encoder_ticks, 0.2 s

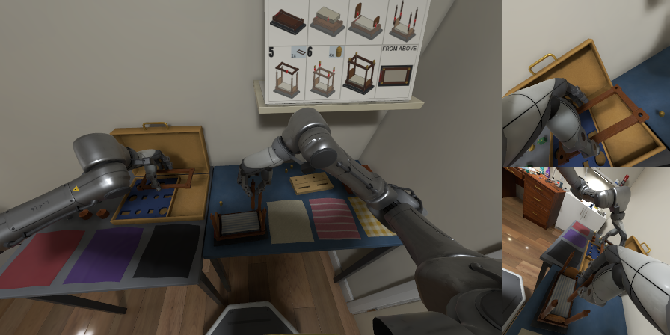R joints 43 37 -30 138 79 -88 6, 443 -32 227, -7 7 -100, 11 99 6, 4, tips 17 39 134, 25 59 136, 7 60 135, -11 46 61. L joints 30 66 -33 136 43 -80 66, 561 276 183, 0 -11 -99, -100 1 0, 82, tips 10 0 133, 25 -98 136, 7 -99 135, -12 -98 131. Torso joints 714. Base. Head -4 45. Camera 136 -4 635, 70 -5 -71, -7 -100 0
2541,2463,1701,3619,2952,1052,2120,4,17,39,134,25,59,136,7,60,135,-11,46,61,2384,2797,1667,3591,2533,1143,2802,82,10,0,133,25,-98,136,7,-99,135,-12,-98,131,714,0,0,2048,2003,2560

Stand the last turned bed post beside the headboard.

2572,2408,1646,3579,2902,1062,2130,0,16,46,132,25,55,134,6,56,134,-11,47,61,2383,2797,1668,3591,2534,1144,2802,67,9,-13,134,25,-91,136,6,-97,135,-12,-96,131,714,0,0,2048,2003,2559
